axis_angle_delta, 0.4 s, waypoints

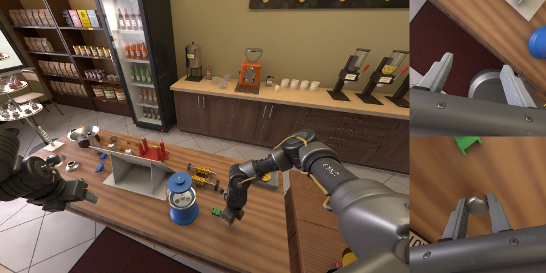R 431 -259 51, 0 0 -100, 50 -87 0, 29. L 525 258 342, 31 -5 -95, -18 -98 0, 70. Base. Camera 133 -28 816, 75 -25 -61, -32 -95 0

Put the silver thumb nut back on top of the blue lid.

right position: 3.4 4.7 15.3; rotation: 0.00 0.00 1.00 23.9; gripper: 1.2
left position: 0.0 0.0 0.0
base: 0.0 0.0 0.0
